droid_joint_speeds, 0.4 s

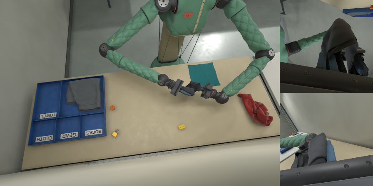R joints 51 62 -64 121 -144 4 -138, 757 -156 287, 61 79 -4, 78 -61 -14, 4. L joints 66 32 -81 93 -20 68 -104, 672 -79 230, -61 -79 -1, 78 -60 17, 4. Torso joints 718. Base. Camera 1086 -522 1237, -37 3 -93, 13 99 -2

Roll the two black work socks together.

[-0.08, -0.02, 0.10, 0.01, 0.59, 0.08, 0.07, 1.00, 0.00, 0.00, 0.00, 0.00, 0.00, 0.00, 0.00, 1.00, 0.002, 0.000, 0.000, 0.000]
